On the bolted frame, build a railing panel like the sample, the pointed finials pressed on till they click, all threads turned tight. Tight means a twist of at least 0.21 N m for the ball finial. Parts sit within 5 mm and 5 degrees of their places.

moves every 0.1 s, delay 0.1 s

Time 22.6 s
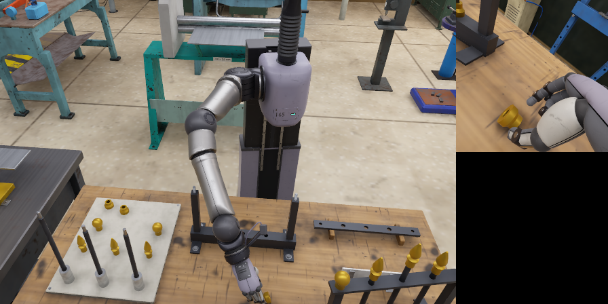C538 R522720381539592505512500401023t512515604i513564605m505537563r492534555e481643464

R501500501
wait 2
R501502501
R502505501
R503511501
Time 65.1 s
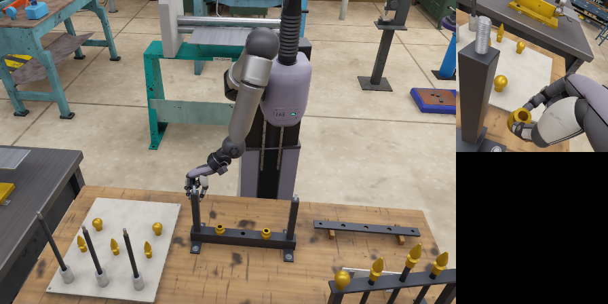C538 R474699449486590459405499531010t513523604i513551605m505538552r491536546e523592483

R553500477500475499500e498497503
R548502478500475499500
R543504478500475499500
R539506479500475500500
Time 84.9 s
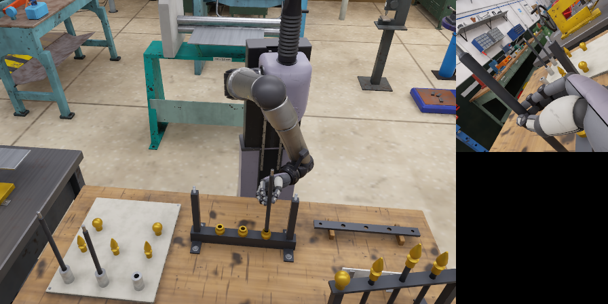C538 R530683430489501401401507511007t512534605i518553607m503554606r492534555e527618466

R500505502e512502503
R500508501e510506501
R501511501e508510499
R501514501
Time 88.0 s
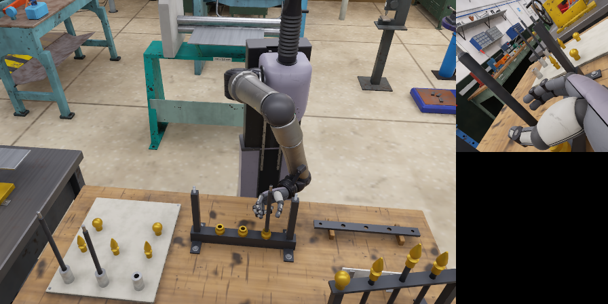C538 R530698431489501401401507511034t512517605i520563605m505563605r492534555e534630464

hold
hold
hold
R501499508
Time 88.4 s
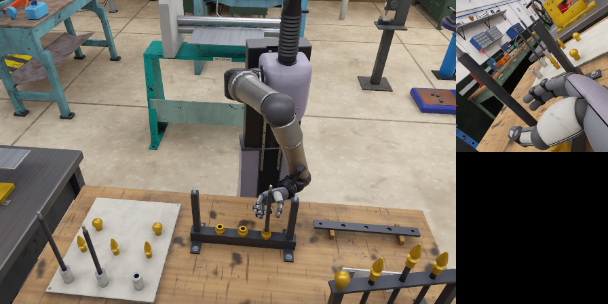C538 R530698431489501401401507511034t512516605i520563605m505563606r492534555e534630464

R501499516
R500500521
R496501523
R483503522
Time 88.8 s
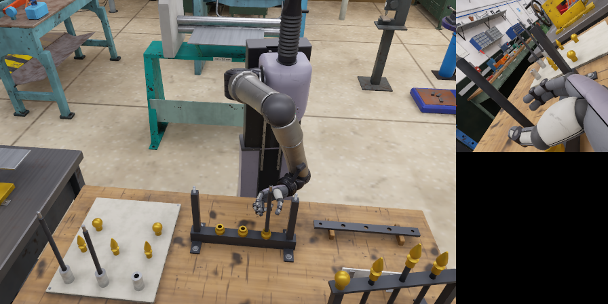C538 R530698433489501401401507511034t512516605i520563605m505563606r492534555e535631464

R468505522
R450507522500500501500
R438508522e481508492
R430507521500501501500e488508495
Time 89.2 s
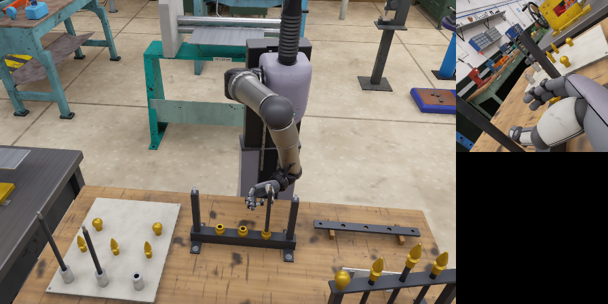C538 R522699441490501401401507511034t512516605i520563605m505563606r492534555e533632463

R427505519500502501500e488507495
R426502515e484509495
R425500511500502502500
R424497506
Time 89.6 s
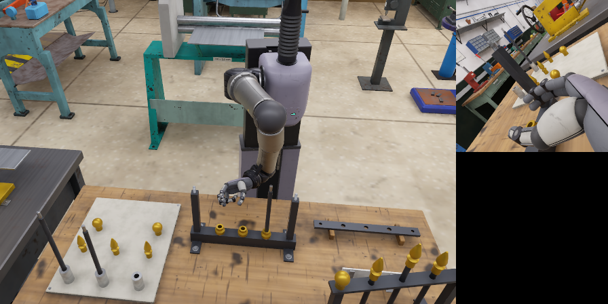C538 R500701447489500401401505511034t512516605i520563605m505563606r492534555e528635461

R424494501500502501500
R425492495500502501500
R426489488500502501500e470495497
R429486480500502501500
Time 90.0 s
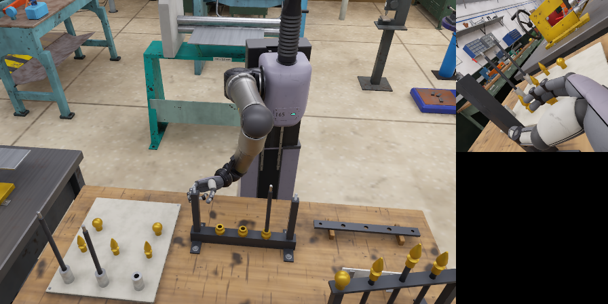C538 R476701448488500401401504512034t512516605i520563605m505563606r492534555e519636459

R432485472501502501500
R437484464501503501500
R440485457e472484503
R444486451500503502500e473488503
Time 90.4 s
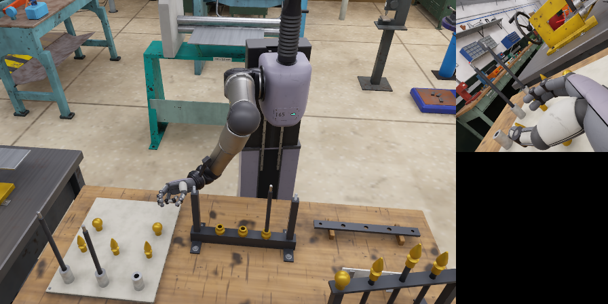C538 R454697440486500401401503514034t512516605i520563605m505563606r492534555e510633459

R447489447e474494503
R450493444500503502500e476502502
R452497442e475509502
R453502442501503501500e475518501
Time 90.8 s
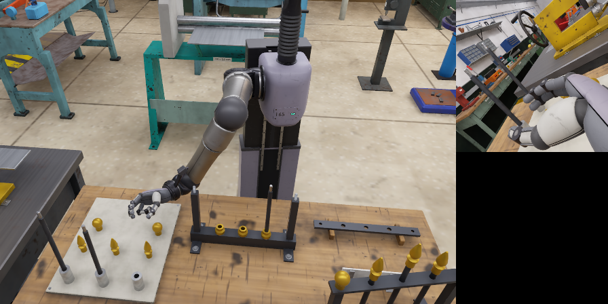C538 R436693425483500401401502517034t512516605i520563605m505563606r492534555e501631460

R455506445e473527501
R461509453500502501500
R469509462500502501500
R480506469
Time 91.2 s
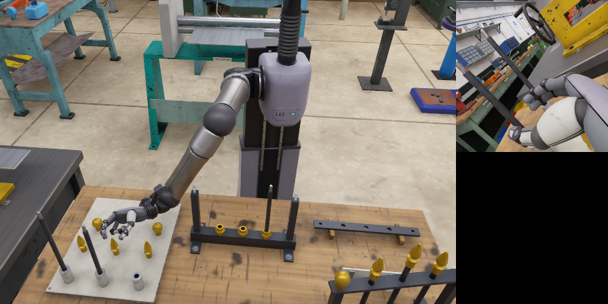C538 R422695408481500402402500519034t512516605i520563605m505563606r492534555e494638460

R489503473
R495500476
R497499480
R499499486
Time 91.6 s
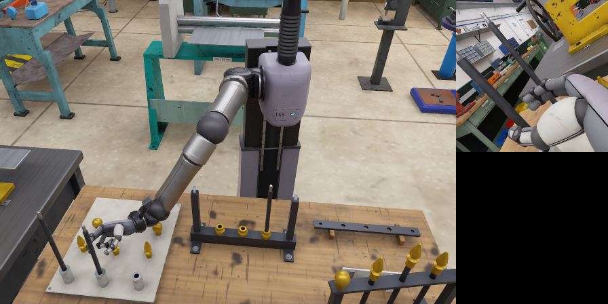C538 R416697398480500402402500520034t512516605i520563605m505563606r492534555e489644461

R500499493
hold
hold
hold
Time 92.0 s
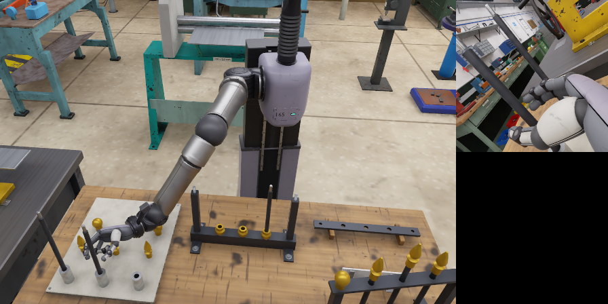C538 R415697395480500402402500520034t512516605i520563605m505563606r492534555e489645461

Rt501510500i499496501m498496501
hold
Rt501511500m498495501
Rt501511499i500496500m499494499
Rt501511499i500495500m500493499
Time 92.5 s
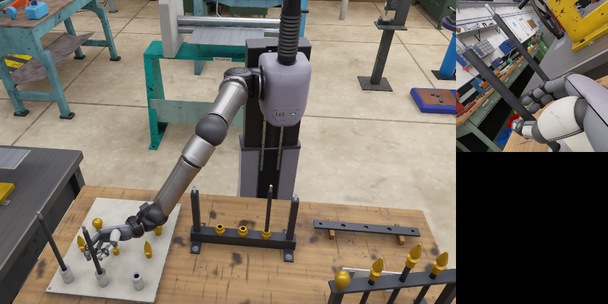C538 R415697395480500402402500520021t513525605i519559606m503559607r492534555e489645461

Ri500495500m500493499
Rt501506499i499495500m501494499
Rt501507498i499494499m501493498
Rt500507497i499493498
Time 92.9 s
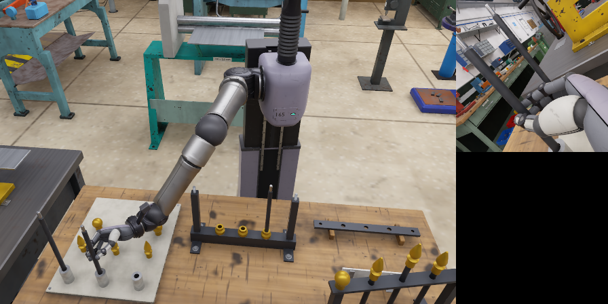C538 R415697395480500402402500520009t514533605i518554606m503553606r492534555e489645461

Rt499507498i499492498
Rt498508497
Rt498511496
Rt498512496
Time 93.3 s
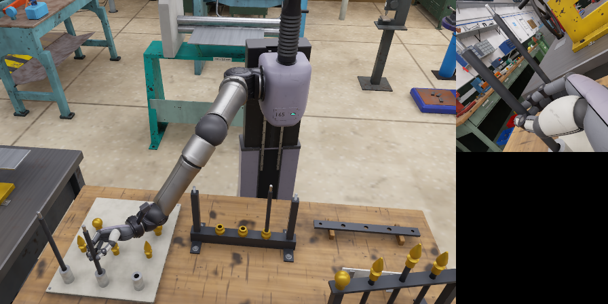C538 R415697395480500402402500520008t513532605i518552606m503552606r492534555e489645461

hold
R501498501
R500495501
R500491501
R500482501
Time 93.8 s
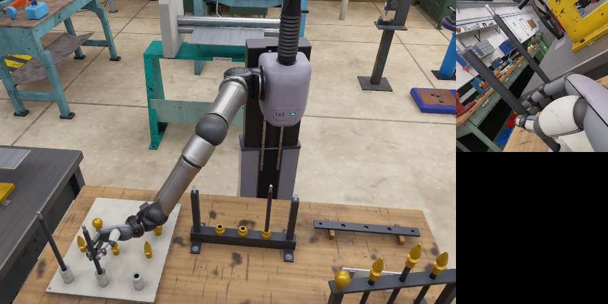C538 R415697395480500402402500520007t512532605i518552606m503552606r492534555e489645461

R501473501
R502466501
R502464501e508473500
R501470501
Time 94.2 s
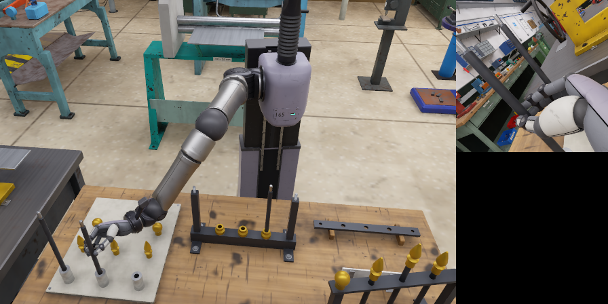C538 R415691395480500402402500520007t511532605i518552606m503552606r492534555e489640461

R501477501
R501486501
hold
hold
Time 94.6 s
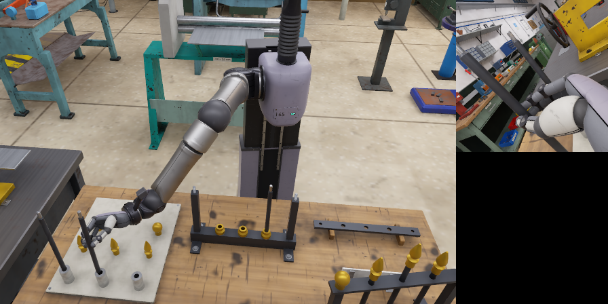C538 R415683395480500402402500520007t511532605i518552606m503552606r492534555e491634461

hold
hold
hold
hold
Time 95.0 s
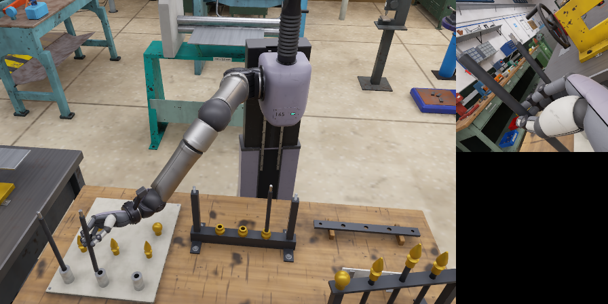C538 R415682395480500402402500520007t511532605i518552606m503553606r492534555e491633461

R502498502
hold
hold
hold
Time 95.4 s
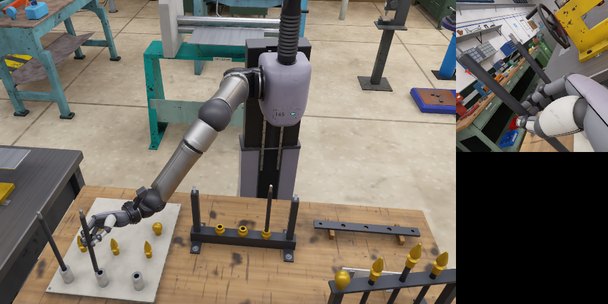C538 R415682395480500402402500520007t511532605i518552606m503553606r492534555e491633461

hold
R501490502
R502482505
R507468513500500499500
R514458522
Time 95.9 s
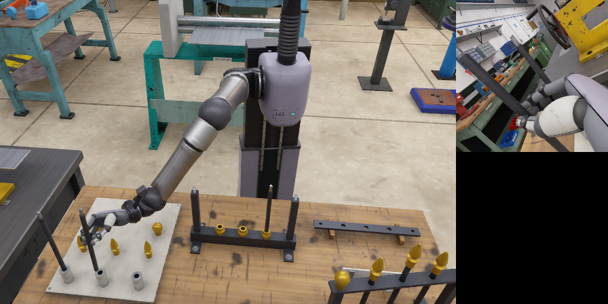C538 R415681395480500402402500520007t511532605i518552606m503553606r492534555e492631462

R527453528499500499500
R539452530499500499500e535447516
R551456527499500499500e544451518
R559460524e550456520
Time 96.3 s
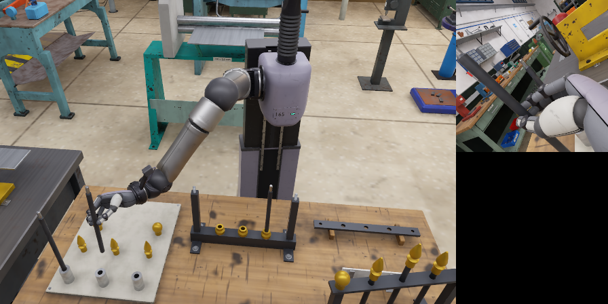C538 R422668402480500402402501520007t511532605i518552606m503553606r492534555e498617465

R565466521499500499500e554461523
R568471519e556468525
R570478517500500499500e550471528
R571483517500500499500e536470532
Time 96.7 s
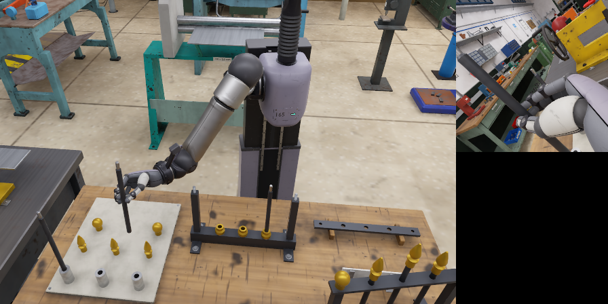C538 R440657408480500402402503520007t511532605i518552606m503553606r492534555e514603471

R573490518500500499500e520469532
R573497519500500499500e506471530
R572505522500500499500e502479523
R570512525500500499500e498487514
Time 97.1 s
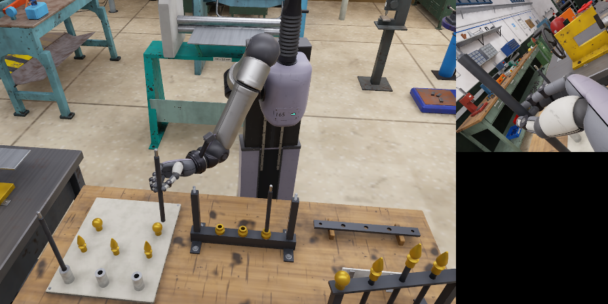C538 R462653414479500402402504521007t511532605i518552606m503553606r492534555e523594481

R565522528e505499504
R560530532500500499500e504508492
R551540535500499499500e505520480
R543547536e508530472
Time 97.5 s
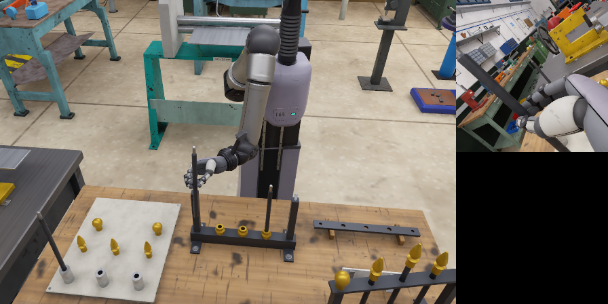C538 R482659422479500402402505521007t511532605i518552606m503553606r492534555e524592484

R531550533
R522549528499500499500e506543466
R513541519e497539470
R506531512e493531477
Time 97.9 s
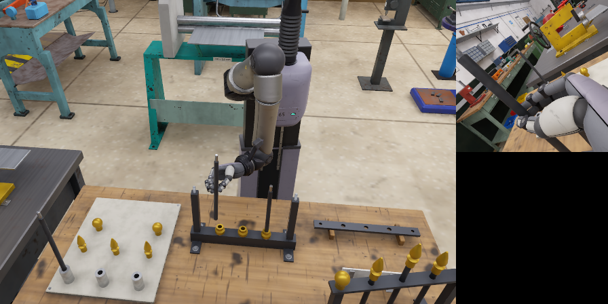C538 R493674432480500402402506520007t510532605i518552606m503553606r492534555e527602475

R502519505
hold
hold
hold
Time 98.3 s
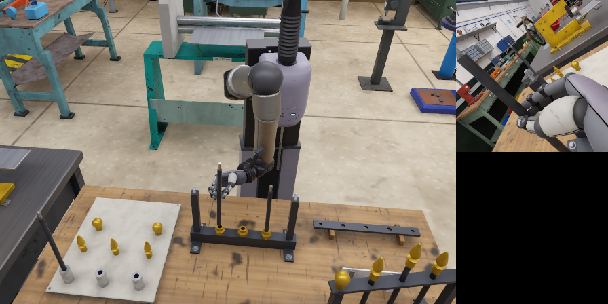C538 R495682434479499402402507521007t510532605i518552606m503553606r492534555e525610469

R501499501
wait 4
R501500501500500499500
R500501501
R500502501500500498500
R500504501
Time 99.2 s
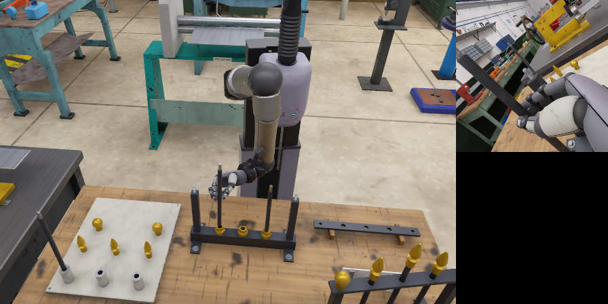C538 R495682434479500402402508521007t510532605i518552606m503553606r492534555e525610469

R500506501
R501509500500500499500
R501512500
R501515500
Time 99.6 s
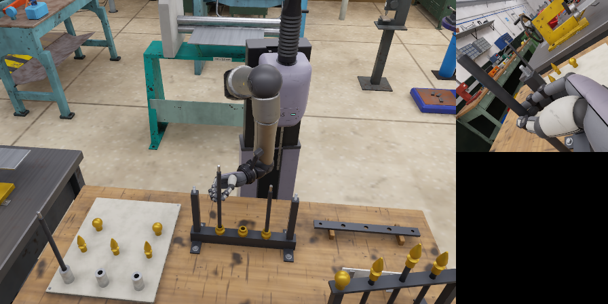C538 R495684434479500402403509521007t510532605i518552606m503553606r492534555e524612468

R501517501
R501520501
R501522501
R501522501
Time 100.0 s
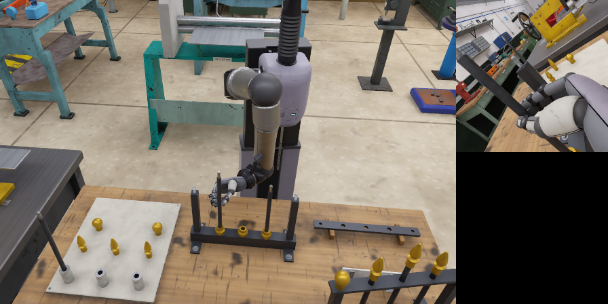C538 R495689434479500402403510521007t510532605i518552606m503553606r492534555e525617466

R501521501
R501516501
R501511501
hold
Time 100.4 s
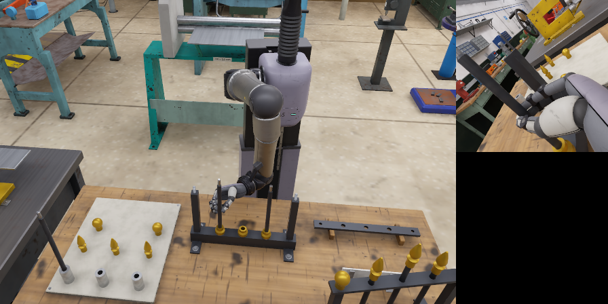C538 R495696434479500402403509521007t510532605i518552606m503553606r492534555e526624463

hold
hold
hold
Rt500502499i500497499m500497499
Rt499500500i499500500m500499500
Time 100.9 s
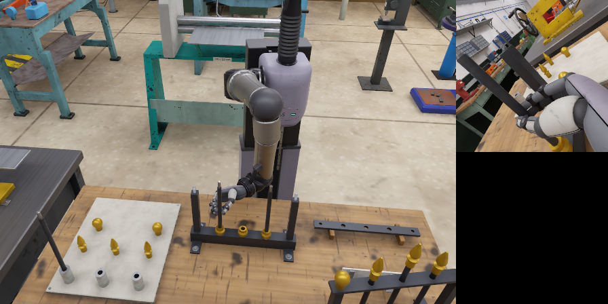C538 R495698434479500402403509521007t511532605i518552606m504553606r492534555e526626463

Rt500499500i500502500m500502500
Rt500498500i500503500m500503500
Rt500497500i500504500m500504500
Rt500490500i500507500m500507500
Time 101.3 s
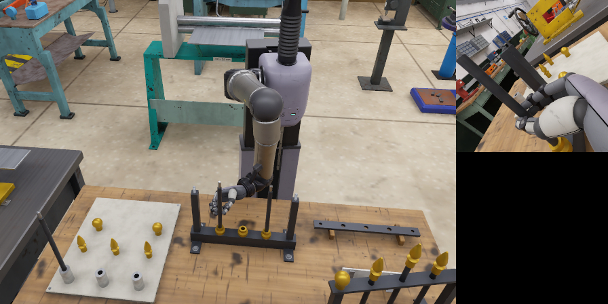C538 R495698434479500402403509521011t510530605i517553606m504554606r492534555e526626463

Rt501486499i501510499m501510499
Ri502507499m501506499
Rt502493499
Rm501500500
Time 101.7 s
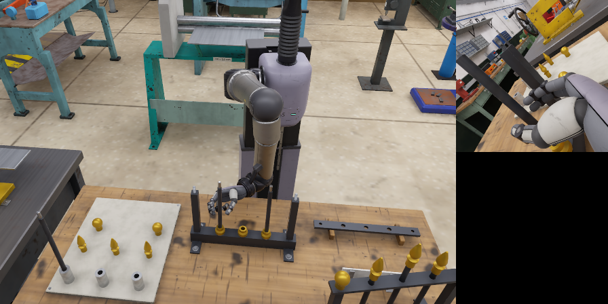C538 R495698434479500402403510521032t511519604i518562605m504563606r492534555e526626463

R500500500i501500500m501499500
hold
hold
hold
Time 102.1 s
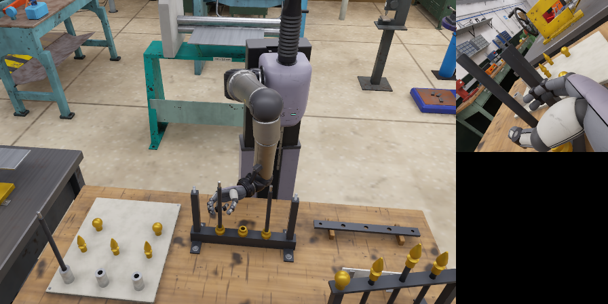C538 R495698434479500402403510521034t512516604i520563605m505563605r492534555e526626463

hold
R502499507
R503499515
R503500521
R499500523
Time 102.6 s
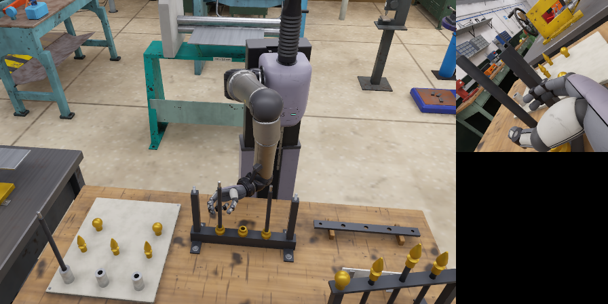C538 R495698435479500402403510521034t512516604i520563605m505563605r492534555e526626463

R487500523500500501500
R472499522500500502500
R454499520501500503500
R441498517
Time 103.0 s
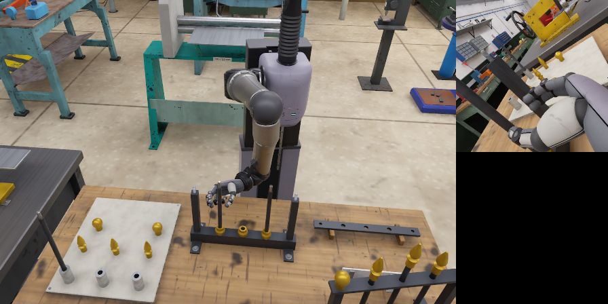C538 R493698442479500402403509521034t512516604i520563605m505563605r492534555e525628462

R433496511501500503500
R429494505e473508495
R428493497500500503500
R429492489
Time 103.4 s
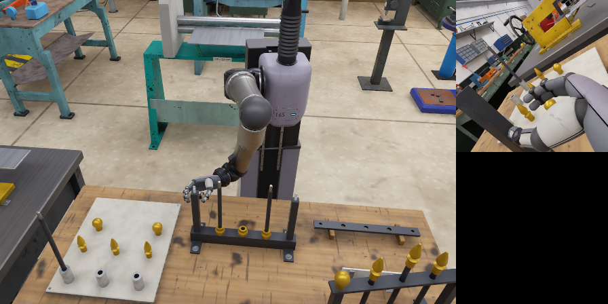C538 R476698446480500402402506520034t512516604i520563605m505563605r492534555e518631460

R430492482500501502500
R432491476501501502500
R434491471e472499501
R436490466501500502500e472501502
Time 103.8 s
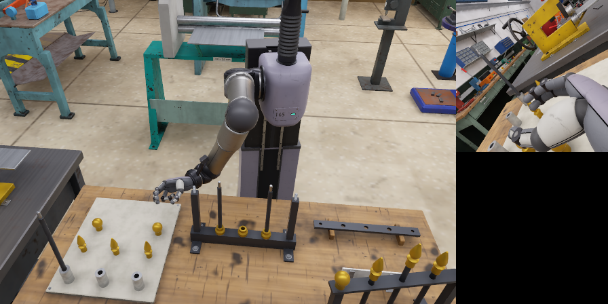C538 R451695442480500402402504520034t512516604i520563605m505563605r492534555e508632459

R437491463501500502500e473504502
R438492461e470507503
R439495460e470512503
R439497461500500501500
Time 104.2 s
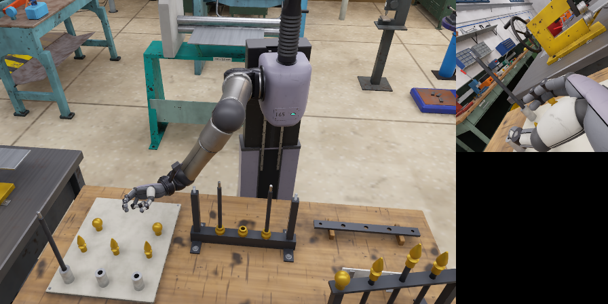C538 R433693432480500402402502520034t513516604i520563605m505563605r492534555e500633460

R438500462
R437503464
R437506464500501501500
R441509464
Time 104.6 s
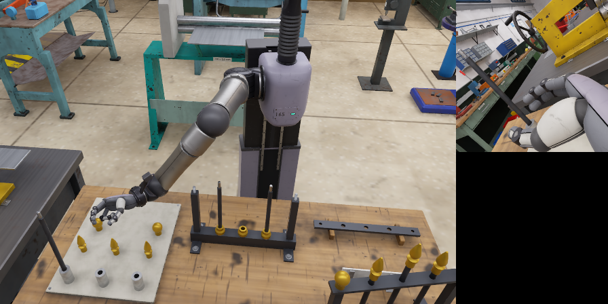C538 R411693419480500402402501520034t513516604i520563605m505563605r492534555e489638462

R453508464
R467505464
R481502467500500500500
R490500471
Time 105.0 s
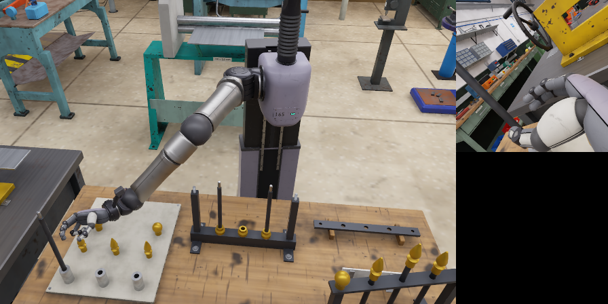C538 R394696408480500402402500520034t513516604i520563605m505563605r492534555e477649466

R495499476
R497498480
R499498487
hold
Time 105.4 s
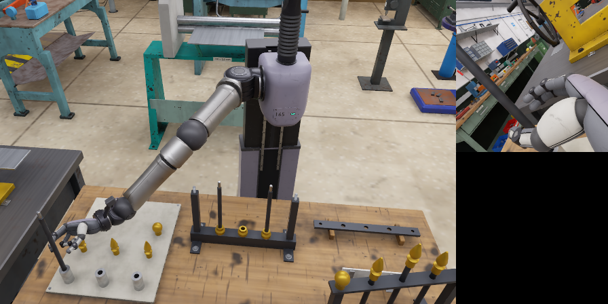C538 R391696399480500402402500520034t513516604i520563605m505563605r492534555e474656469

hold
hold
R501499500
hold
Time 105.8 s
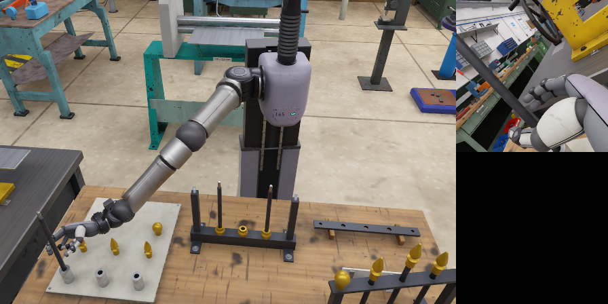C538 R390696398479500402402500521034t513516604i520563605m505563605r492534555e473657470

hold
hold
Rt501505501i498496501m498494500
Rt500507501i499496501m498496501
Rt500508501m498495501
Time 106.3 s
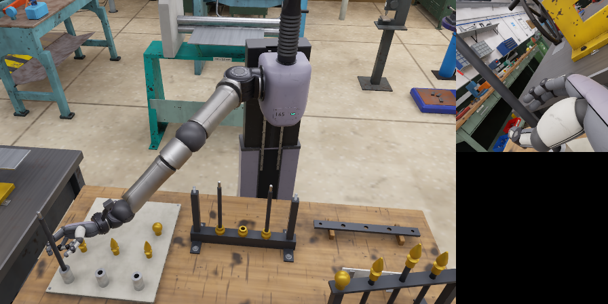C538 R390696397480500402402500520033t513516604i520562605m505562606r492534555e473657470

Rt501510500i500496501m499495500
Rt501511499i500496500m500494499
Rt502511499i500495500m500493499
Rt501509499i499493499m500494499
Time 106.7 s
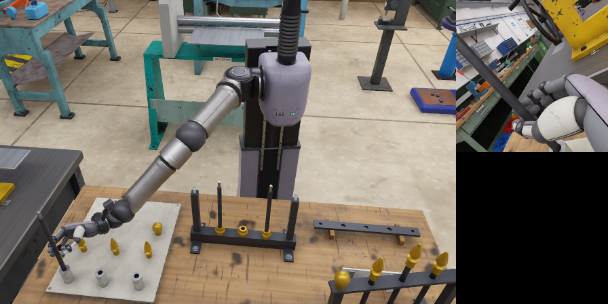C538 R390696397480500402402500520016t513527605i519557607m503555606r492534555e473657470

Rt501507499i499494499m500494498
Rt501510497i499493499m500493497
Rt500513496i500493498
Rt500514495i500493498
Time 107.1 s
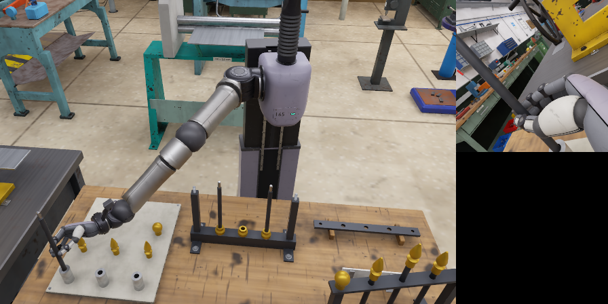C538 R390696397480500402402500520008t514532605i518552606m503552606r492534555e473657470

Rt500515495
Rt499516494
hold
R501498501
R501495501
R501491501e504494497
R501481501e506485494
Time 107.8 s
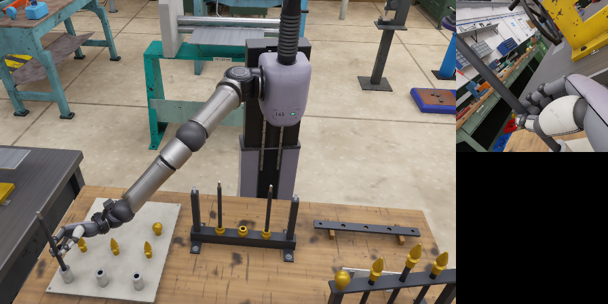C538 R390696397479500402402500521007t513533605i519552606m502552606r492534555e473657470

R502472501
R501465502
R501464502
R501469501
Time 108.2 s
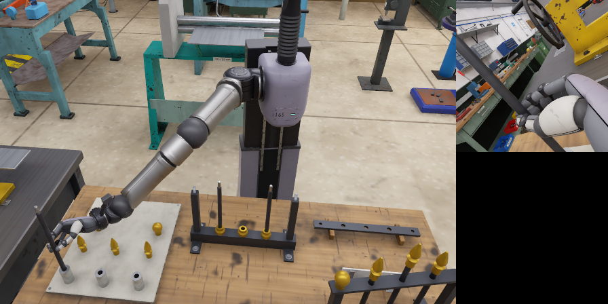C538 R390690397480500402402500520007t512533605i518552606m502552606r492534555e475651468

R501477501
R501486501
hold
hold
